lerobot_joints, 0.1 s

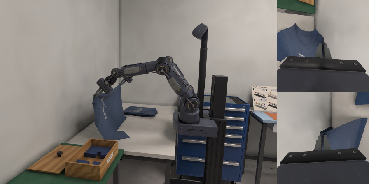R joints 10 34 7 69 -26 33 -88, 710 -321 344, 70 0 -72, -72 0 -70, 5. L joints 16 36 19 68 -38 36 -80, 713 312 345, 69 0 -72, 72 0 69, 4. Torso joints 573. Base. Camera 164 1645 614, 18 -97 -17, -98 -19 2
{"right_j1.pos": 9.7, "right_j2.pos": 34.2, "right_j3.pos": 6.7, "right_j4.pos": 68.6, "right_j5.pos": -26.4, "right_j6.pos": 32.7, "right_j7.pos": -87.6, "right_grip.pos": 4, "left_j1.pos": 15.6, "left_j2.pos": 35.7, "left_j3.pos": 18.7, "left_j4.pos": 67.9, "left_j5.pos": -38.2, "left_j6.pos": 35.8, "left_j7.pos": -80.3, "left_grip.pos": 4, "t1.pos": 572.8, "forward.pos": 0.0, "left.pos": 0.0, "turn_left.pos": 0.0}

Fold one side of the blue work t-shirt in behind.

{"right_j1.pos": 9.6, "right_j2.pos": 32.6, "right_j3.pos": 7.4, "right_j4.pos": 68.3, "right_j5.pos": -26.5, "right_j6.pos": 29.8, "right_j7.pos": -87.6, "right_grip.pos": 2, "left_j1.pos": 15.5, "left_j2.pos": 33.9, "left_j3.pos": 19.0, "left_j4.pos": 68.1, "left_j5.pos": -38.5, "left_j6.pos": 32.3, "left_j7.pos": -79.8, "left_grip.pos": 0, "t1.pos": 572.8, "forward.pos": 0.2, "left.pos": -0.2, "turn_left.pos": 0.0}
